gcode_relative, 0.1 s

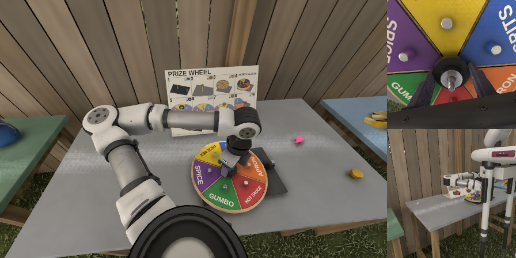R 495 -159 68, -1 0 -100, 67 -74 -1, 57. Base. Camera 249 -7 547, 68 -6 -73, -9 -100 0

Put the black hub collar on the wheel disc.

G91 G1 X0.1 Y0.1 Z-2.4 A0.0 B0.0 C0.0 S45.1
